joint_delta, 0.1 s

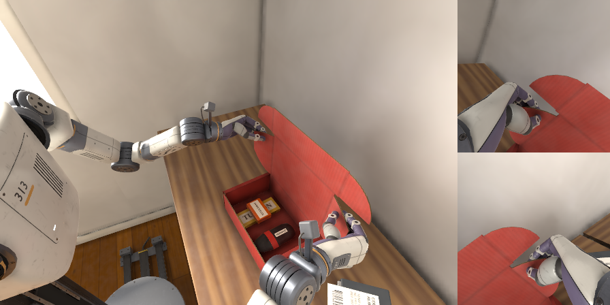R joints 30 37 -26 101 24 -38 100, 694 -197 245, 56 76 -34, 80 -59 1, 1, tips 15 37 124, 21 52 125, 4 53 126, -13 58 122, -28 66 110. L joints 23 19 -25 111 -7 -57 111, 660 131 244, 71 -62 -34, -66 -75 0, 0, tips 15 -36 123, 21 -50 124, 4 -52 125, -13 -56 122, -28 -64 110. Torso joints 782. Camera 383 -387 735, 21 69 -69, 94 -35 -6

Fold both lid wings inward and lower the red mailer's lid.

R462417535564316368580499t501512496i499495498m501493497r501495498l501497499 L501424468510351384547499t501489497i500504498m500505498r501505498l501503499
